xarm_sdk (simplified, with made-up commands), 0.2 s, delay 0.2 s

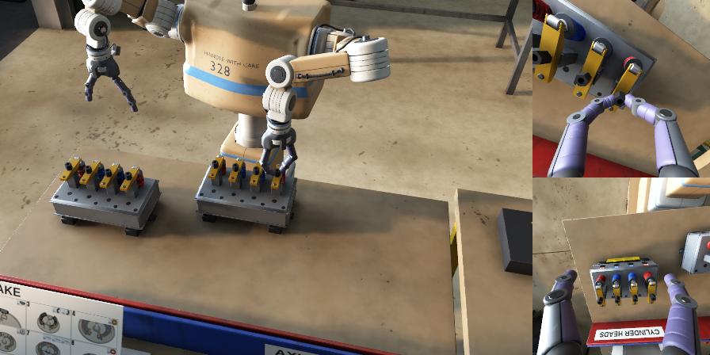R 324 -306 299, 0 0 -100, 0 100 0, 126, tips 0 -74 146, 0 74 147. L 315 193 184, 0 0 -100, -63 78 0, 8, tips 0 11 145, 0 -14 145. Base. Camera 1322 510 1142, -69 -24 -68, -34 94 1
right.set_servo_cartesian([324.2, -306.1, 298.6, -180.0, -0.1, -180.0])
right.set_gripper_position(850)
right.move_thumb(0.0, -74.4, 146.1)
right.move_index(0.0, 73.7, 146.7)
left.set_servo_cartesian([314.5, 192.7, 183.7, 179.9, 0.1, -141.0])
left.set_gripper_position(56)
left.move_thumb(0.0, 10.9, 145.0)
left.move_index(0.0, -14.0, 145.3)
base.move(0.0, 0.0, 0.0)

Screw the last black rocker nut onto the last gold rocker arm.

right.set_servo_cartesian([324.4, -306.0, 298.6, -179.9, -0.1, -180.0])
right.move_index(0.0, 73.6, 146.8)
left.set_servo_cartesian([316.2, 192.3, 183.3, 180.0, 0.0, -194.0])
left.set_gripper_position(0)
left.move_thumb(0.0, -29.0, 114.7)
left.move_index(0.0, 39.5, 95.9)
base.move(0.1, 0.1, 0.0)
